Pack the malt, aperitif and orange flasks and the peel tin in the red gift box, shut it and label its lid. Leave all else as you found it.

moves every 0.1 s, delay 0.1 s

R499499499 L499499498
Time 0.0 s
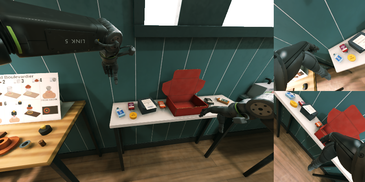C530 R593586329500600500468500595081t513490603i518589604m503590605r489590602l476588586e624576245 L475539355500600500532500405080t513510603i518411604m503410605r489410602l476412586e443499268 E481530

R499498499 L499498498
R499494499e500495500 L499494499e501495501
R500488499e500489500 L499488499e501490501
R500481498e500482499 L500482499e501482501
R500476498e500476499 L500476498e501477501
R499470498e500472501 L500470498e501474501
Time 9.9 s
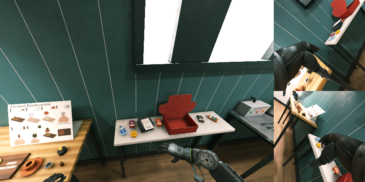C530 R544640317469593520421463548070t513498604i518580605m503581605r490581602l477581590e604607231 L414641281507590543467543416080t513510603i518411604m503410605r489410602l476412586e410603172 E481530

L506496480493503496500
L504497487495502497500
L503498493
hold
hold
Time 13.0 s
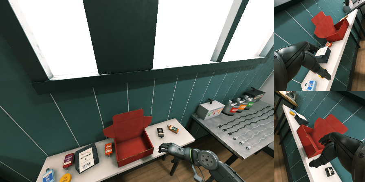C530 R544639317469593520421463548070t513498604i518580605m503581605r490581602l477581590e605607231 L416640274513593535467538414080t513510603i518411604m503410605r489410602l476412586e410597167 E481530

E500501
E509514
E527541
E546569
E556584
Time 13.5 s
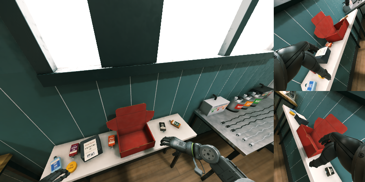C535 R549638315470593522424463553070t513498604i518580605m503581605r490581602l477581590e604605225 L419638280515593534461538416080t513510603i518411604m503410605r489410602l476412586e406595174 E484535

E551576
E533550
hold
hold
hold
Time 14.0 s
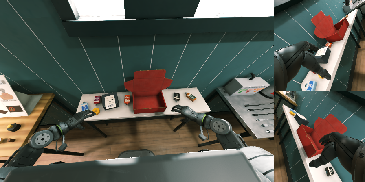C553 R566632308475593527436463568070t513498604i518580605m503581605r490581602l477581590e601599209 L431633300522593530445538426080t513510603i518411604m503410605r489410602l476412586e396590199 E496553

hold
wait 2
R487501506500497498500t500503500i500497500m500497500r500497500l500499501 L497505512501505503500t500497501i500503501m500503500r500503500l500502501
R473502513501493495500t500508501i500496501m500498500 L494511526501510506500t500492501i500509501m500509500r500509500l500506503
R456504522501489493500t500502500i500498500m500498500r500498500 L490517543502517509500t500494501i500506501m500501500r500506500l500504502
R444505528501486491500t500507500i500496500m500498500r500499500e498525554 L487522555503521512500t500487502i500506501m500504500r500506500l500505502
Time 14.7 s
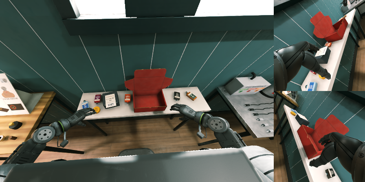C553 R561633311477593527432464565063t513503605i518578606m503579605r490579602l477579590e602602216 L430635306521593530438536430075t513505605i518418606m503416605r490416602l476416588e392591210 E496553

R437506531501484490500t500515500i500492500m500495500e490529563 L485524561503524514500t500497500i500502500m500504500l500499500
R435505531501483489500t500497500i500501500m500499500e481530568 L484525563503525515500t500497500i500503500r500504500l500502501
R434505531501482489500e473528570 L484524563504525515500i500502499m500505500l500503502
R434504531502482489500 L485524562504525514500t500492500i500503500m500503500
R433504530502482489500 L486523562504525514500t500501500i500500499
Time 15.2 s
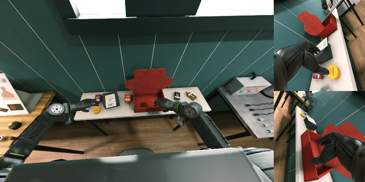C553 R538635321484596523417474549059t513505605i518576606m503577605r490578602l477579590e597612236 L424645328513595528415525454065t513499605i518422606m503420605r490421602l476419589e391597235 E496553

R433504530502483489500 L487523561504525514500t500494500i500504500m500503500
R433505530501483489500 L489522552503521512500t500504499i500499500m500501500
R433504530501482489500e456497570 L492521540503516510500t500503499
R433504530502482489500e454490568 L495519524502510507500m500499500
R433504529502482490500e454482567 L498516513
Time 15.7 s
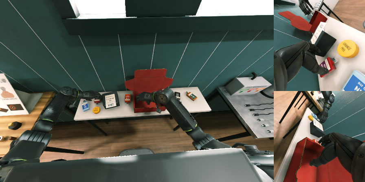C553 R511638334494597522404489526064t513501605i518577606m503577605r490578602l477579590e580617264 L419655351506596529402511486061t513497605i518423605m503423605r490422602l476421590e401600266 E496553

R433506530502483490500e452475565
R437510530502483490500e453467563 L500504501500501501500
R451523532501486492500e460466553
R468536533501490494500e464472537
R487542528
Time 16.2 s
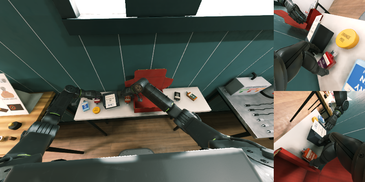C553 R485643347504597523400504502064t513501605i518577606m503577605r490578602l477579590e562607290 L418660354504595529401507491064t513499604i518422605m503423605r490422602l476421590e406599272 E496553

R499540521
R504532512
R505524506
R504514503
hold
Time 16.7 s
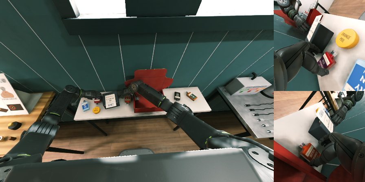C553 R482658356506597524400506497064t513501605i518577606m503577605r490578602l477579590e554603295 L418660354504596529401507491064t513499604i518422605m503423605r490422602l476421590e405599272 E496553

hold
hold
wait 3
R502499499 L502498498
hold
hold
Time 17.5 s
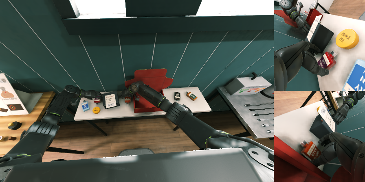C553 R483659357505597524400506498064t513501605i518577606m503577605r490578602l477579590e553603295 L418659354504596529401507491064t513499604i518422605m503423605r490422602l476421590e405599272 E496553

hold
R501508499
R502516499
R502519499
R502516499
hold
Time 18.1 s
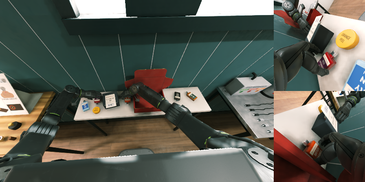C553 R483663357505597524400506498064t513501605i518577606m503577605r490578602l477579590e552603295 L418659354504596529401507491064t513499604i518422605m503423605r490422602l476421590e405599272 E496553

R501504498
hold
hold
hold
Rt500501500i500498500m500497500r500497500l500493502
Rt500507500i500493500m500492500r500492500l500487502
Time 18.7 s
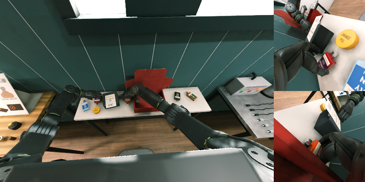C553 R483666356505597524400506498064t513501605i518577606m503577605r490578602l477579590e551604294 L418659354504596529401507491064t513499604i518422605m503423605r490422602l476421590e405599272 E496553

Rt500510500i500489500m500488500r500488500l500492501
Rt500510500i500489500m500489500r500488500l500496500
Rt500509500i500496500m499500500r500495500l500496500
Rt500504500m500499500r500499500
Rt500516498i500493499m500496499r500499500
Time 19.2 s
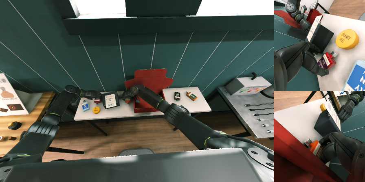C553 R483666356505597524400506498047t513508605i518567606m503567606r490566602l477567592e551604294 L419659354504596529401507491064t513499604i518422605m503423605r490422602l476421590e405599272 E496553

Rt501527495i500486498m501492498r500497499
Rt501529493i500484497m500492498r500496499
R501499499t501531492i499482496m500489497l500499500
Ri499481496m500489498l500497500
hold
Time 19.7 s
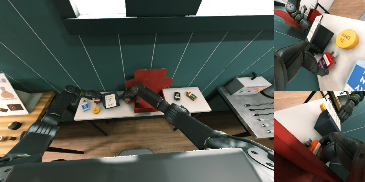C553 R483666356505597524400506498044t514510605i518567605m503567605r489567602l477564592e551604294 L418659354504596529401507491064t513499604i518422605m503423605r490422602l476421590e405599272 E496553

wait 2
R501498499
R500490497
R498480493
R496466487
R496454481
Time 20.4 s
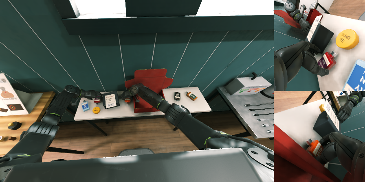C553 R483664356505597524400506498044t514510605i517567605m503567605r489567602l477562592e552604294 L419659354504596529401507491064t513499604i518422605m503423605r490422602l476421590e405599271 E496553

R497446477
R502445475
R518454479t500530493r501496500
R535465484500499500500
R551479491
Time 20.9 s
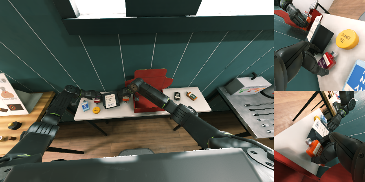C553 R483644348505597525400506498044t514510605i517567605m503567605r489567602l477562592e562604294 L419659354504596529401507491064t513499604i518422605m503423605r490422602l476421590e405599272 E496553

R559489497
R562496501500499500500
R563499502499498500500
R564500503t499530492i500482497
R564499503
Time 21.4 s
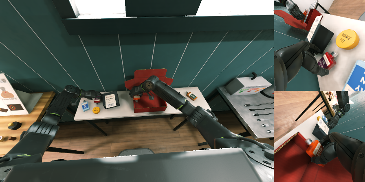C553 R505639346505597525400506496044t513510605i517567605m503567605r490567602l477562592e580603289 L418659354504596529401507491064t513499604i518422605m503423605r490422602l476421590e405599272 E496553

R564500502500499500500
R562499502
R555499502500499500500
R545499502
R529500500500499499500
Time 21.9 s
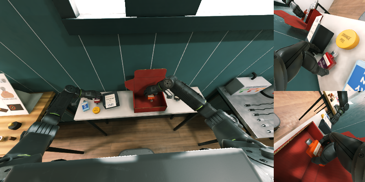C553 R530639347504597525400505494044t512510604i518567605m503567605r490567602l477562592e597598282 L418659354504596529401507491064t513499604i518422605m503423605r490422602l476421590e405599272 E496553

R514499500
hold
hold
hold
R501518499t502531493
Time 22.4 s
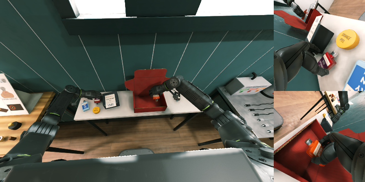C553 R538639348504597525400506493044t512510604i518567605m503567605r490567602l477562592e601596280 L418659354504596529401507491064t513499604i518422605m503423605r490422602l476421590e405599272 E496553

R501538499
R501558499
R501564499
R501555498
R501539498
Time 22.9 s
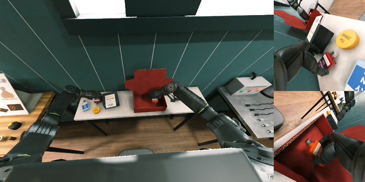C553 R538655348504597524400506493044t512510605i518567605m503567605r490567602l477562592e596601279 L418659354504596529401507491064t513499604i518422605m503423605r490422602l476421590e405599272 E496553

R500521498
hold
hold
hold
hold
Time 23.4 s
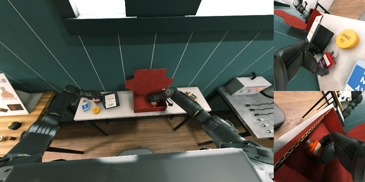C553 R538665348504597525400506493044t512510605i518567605m503567605r490567602l477562592e593604278 L418659354504596529401507491064t513499604i518422605m503423605r490422602l476421590e405599272 E496553

L500508498
L500516498
L500519498
L499516498
hold
hold
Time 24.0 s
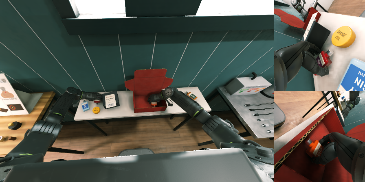C553 R538665348504597525400506493044t512510605i518567605m503567605r490567602l477562592e593604278 L418665354505596529401508491064t513499604i518422605m503423605r490422602l476421590e407600273 E496553

L500500499
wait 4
L500499499
hold
hold
hold
Rt501516498i500491499m500495499r500498500 Lt500493500i500505500m500506500r500506500l501504501
Rt500501500i500499500m500499500r500499500 Lt500487500i500511500m500511500r500511500l501509501
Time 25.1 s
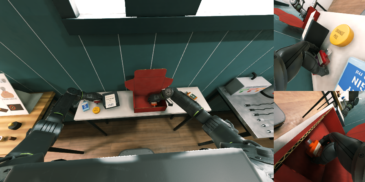C553 R538665348504597525400506493044t513510605i518567605m503567605r490567602l477562592e593604278 L418666354504596529401507491063t513499604i518423605m503423605r490422602l476421590e408600274 E496553

Rt500499500i500501500m500501500r500501500l500501500 Lt500487500i500511500m500512500r500512500l500509501
Rt500499500i500502500m500502500r500502500l500502500 Lt500499500i500503500m500501500r500505500
Rt500499500i500502500m500503500r500503500l500503500 Lt500493500m500499500r500501500
Rt500498500i500503500m500503500r500504500l500504500 Lt501480497i500506499m500502499r500502500
Rt500493500i500508500m500508500r500508500l500512499 Lt502469493i500512498m500507498r500503500
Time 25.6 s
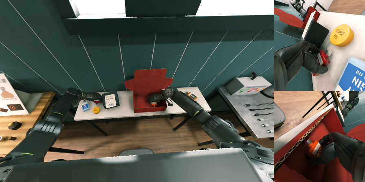C553 R538665348504597525400506493050t513506605i518569606m503570606r490569602l477564592e593604278 L418666354504596529401507491047t513490605i518430605m503430606r489431602l477431592e408600274 E496553

Rt500490500i500512500m500512500r500512500l500516498 Lt502473493i500513498r500504499
Rt500493500i500508500m500509500r500509500 Lt501471492i500518497m500512498l500503500
Rl500506498 Lr501505499l500504500
hold
hold
R500492499t500501500l500501500
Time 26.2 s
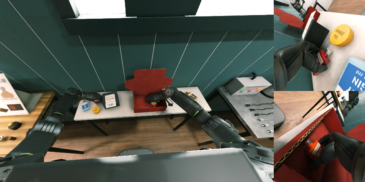C553 R538665348504597525400506493071t513497605i518580606m503581606r490581603l476581589e593604278 L418666354504596529401507491044t514488604i518431605m503431605r490430602l476435592e408600274 E496553

R500477499
R501458499
R501441499
R507437499500505501500 L500494499
R518443501500514501500 L500485498
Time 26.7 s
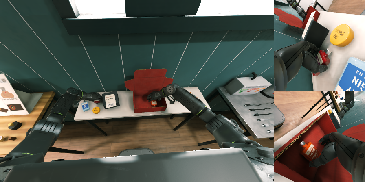C553 R538654348504597525400506493070t513498605i518580606m503581606r490581603l476582589e597601278 L418666354504596529401507491044t514488604i518431605m503431605r490430602l476435592e408600274 E496553

R529458502500523502500 L500470493
R536475502500529503500 L501454485
R540487502500532503500 L504444477t500470492i499517498
R541493502500533503500 L508440472e462481464
R541496503500533503500 L521449473e469481471
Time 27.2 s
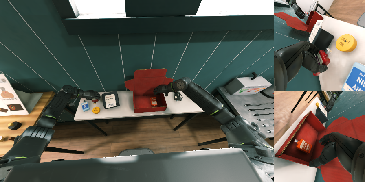C553 R549637349509597523403503524070t513498605i518580606m503581606r490581603l476582589e607594273 L418653350504595529401507491044t514488604i518431605m503431605r490431602l476435592e400599266 E496553

R541497504500533503500 L539464479e482488482
R541498505500532502500 L555479488500501499500
R541499505500532502500 L564489495
R541502506500533502500 L567495499
R540505507500533502500 L568498500
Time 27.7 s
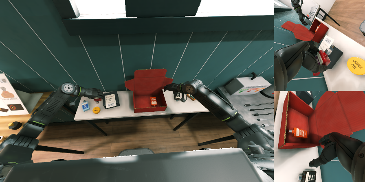C553 R566636351515598517424500566070t513498605i518580606m503581606r490581603l476582589e614592264 L434639343504595530401507491044t513488605i517431605m503431605r490431602l476435592e394595259 E496553

R540508508501533502500 L568498500t499470492
R540509508501533502500 L568498500
R539510509501533502500 L568498500500501500500
R539511509500533502500 L568498500
R539511509500533502500 L568499501
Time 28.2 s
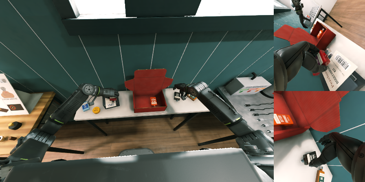C553 R583640354517598509463498593070t513498605i518580606m503581606r490581603l476582589e613594260 L462639344504596529401507491044t512488604i517431605m503431605r490431602l476435592e403602266 E496553

R539511508500534502500 L568499501
R539511509500534502500 L568499500
R538511509500533502500 L567498500501501499500
R538511509500533502500 L567498500
R538511509500533502500 L567498500
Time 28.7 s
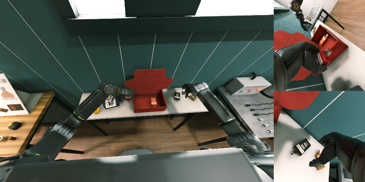C553 R599644358515599501510497599070t513498605i518580606m503581606r490581603l476582589e608600261 L490639344504596529400506492044t512488604i517431605m503431605r490431602l476435592e419607274 E496553

R538510509500533502500 L562498500
R538510508500533502500 L554498500
R537511508500533502500 L539498499
R536512508500533502500 L522498499
R528515507500530501500
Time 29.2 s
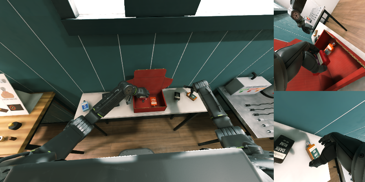C553 R616649362510599495555499583070t513498605i518580606m503581606r490581603l476582589e600603268 L514639345504596529400507493044t512488604i517431605m503431605r490431602l476435592e437609281 E496553

R518519504500525501500
R508521502500518500500
R502521500500511500500
R499517499
hold
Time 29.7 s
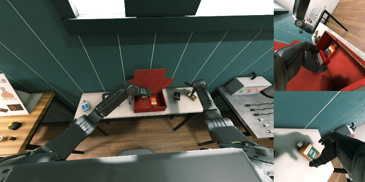C553 R624657363506599492580500560070t513498605i518580606m503581606r490581603l476582589e593603277 L517639344505595529400507493044t512488604i517431605m503431605r490431602l476435592e439609281 E496553

hold
hold
R499499499
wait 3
L498499498
R498498499
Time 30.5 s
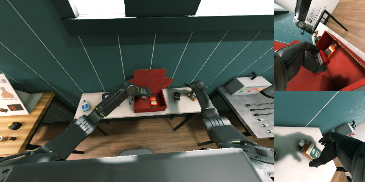C553 R624660364506599492581500559070t513498605i518580606m503581606r490581603l476582589e592604278 L517639345505595529400507493044t512488604i517431605m503431605r490431602l476435592e439609281 E496553

hold
hold
R498499498 L499499499
hold
hold
L498518499
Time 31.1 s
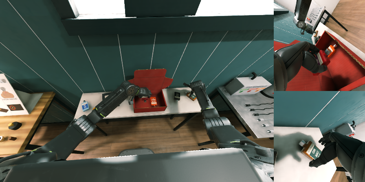C553 R624660364506599492581500559070t513498605i518580606m503581606r490581603l476582589e592604278 L516639344505595529400507493044t512488604i517431605m503431605r490431602l476435592e438609281 E496553

L498538499
L497558499500501500500
L497564499
L497555499
L498539498
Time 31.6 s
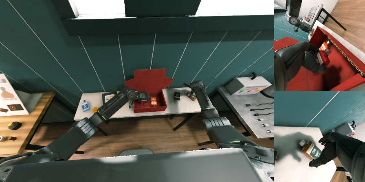C553 R624660364506599492581500559070t513498605i518580606m503581606r490581603l476582589e592604278 L516657345505596529400507494044t512488604i517431605m503431605r490431602l476435592e441611278 E496553

L498521499
hold
hold
hold
hold
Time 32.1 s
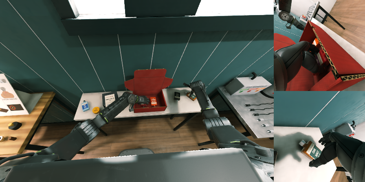C553 R624660364506599492581500559070t513498605i518580606m503581606r490581603l476582589e592604278 L516665345505596529400507494044t512488604i517431605m503431605r490431602l476435592e442612277 E496553

R500507499t500505500i500496500m500495500r500496500l500495502 Lt500484497i500509499m501505499r500502500
R500516499t500510500i500490500m500490500r500490500l501490503 Lt501500500i500501500m500501500r500501500
R500519499500501500500t500511500i500490500m500489500r500489500l501490502 Lt500501500i500499500m500499500r500499500l500499500
R499515499t500510500i500490500m500488500r500489500l500493501 L499497499t500501500i500498500m500498500r500498500l500498500
R499508499t500509500i500491500m500495500l500496500 L499485499t499501500i500497500m500497500r500497500l500497500
Rt500499500i500501500m500500499r500495500l500496500 L499469498t500501500i500497500m500497500r500497500l500496500
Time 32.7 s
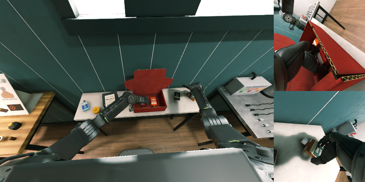C553 R624665364506599492581500559048t513509605i518569606m503569606r490570603l477570592e590604280 L516665345505595529400507494049t513491605i517430605m503429605r490430602l476434592e442612277 E496553

Rt501510499i500497499m501498499r500499499 L499450498t500509500i500492500m500492500r500492500l501491500
Rt501522496i500490498m501494498r500497499 L496439498t500513500i500488500m500488500r500487500l501488498e488494507
Rt502530493i499485498m500492499r500496499 L482440495499500500500t500512500m500489500r500490500l501490497
R499499499m500492499 L464449490498500501500m500495500l500493497
R498491498500499500500t502530492i500483497m500489498l500496500 L447466485497500501500
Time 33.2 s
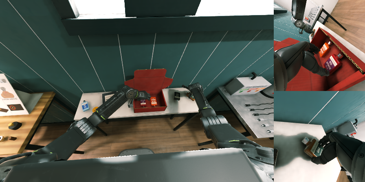C553 R624666364506599492581500559045t513511605i518568605m503568605r489568602l477567592e590604280 L514646344505595529400507494074t512503605i518417605m503417606r490417602l477420590e437610279 E496553

R496481497500497500500 L435482481496500501500
R488473494500490500500e516502481 L429492479496500501500i500501500
R479470490500482500500 L427496478496500501500
R471474486500475500500 L427497478496500501500
R468479485500472500500 L427498478496501501500t500499500
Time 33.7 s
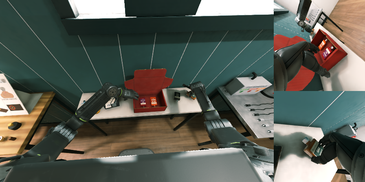C553 R621659362507599492575500566044t514511605i518568605m503568605r489568602l477563592e594605274 L489637337504597526400506493077t512506605i518417605m503416606r490416602l477417588e417607272 E496553

R467483485500471500500 L426499479496501501500
R467485485500471500500 L426499479496500501500
R467485485500471501500 L426498479496500502500
R468485485500471501500 L426498479496500502500
R468485485500471501500 L426498479496500501500
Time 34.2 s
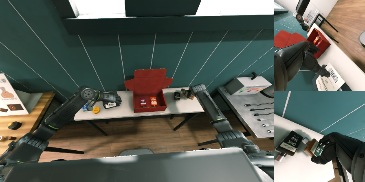C553 R608652357510599496543500590044t514511605i518568605m503568605r489568602l477563592e602604262 L460636329503598521400504493075t513505605i518417605m503416606r490416602l477417588e396599258 E496553

R468486485500472500500 L427499480496500501500
R468486485500472500500 L428505484496500501500
R468486486500471500500 L433514490495500502500
R468486486500471501500 L449531505495500502500
R469486486500471501500 L469546518496500502500
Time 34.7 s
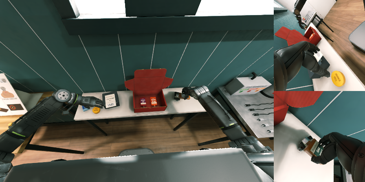C553 R595646352511599500504500600044t514511605i518568605m503568605r489568602l477563592e610600256 L430638323501599515400502493075t513505605i518417605m503416606r490416602l477417588e384587247 E496553

R469487486500471501500 L486550523497500501500
R469487486500471500500t500530492r501496500 L496545520498500501500
R469487486500471500500 L499535512
R468487487500471501500 L501525506
R467490492500471501500 L500515502500500501500
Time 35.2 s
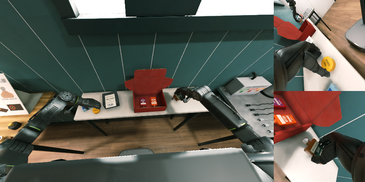C553 R582641346510599504463500593044t514511605i518568605m503568605r490568602l477563592e616593254 L422655329500599510400501493075t513505605i518417605m503416606r490416602l477417588e391595255 E496553

R466493496500471501500 L500507500
R465496501500472500500
R464497503500472500500
R464498504500471501500
R464498504500471501500
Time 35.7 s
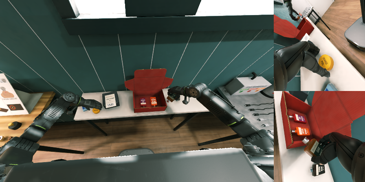C553 R568639345508599507429500571044t513511605i518568605m503568605r490568602l477563592e615591261 L422659330500599510400500493075t513505605i518417605m503416606r490416602l477417588e393596256 E496553

R464498504500471501500
R464498504500472500500
R464499504500472500500
R464499504500472500500
R464498504500471501500
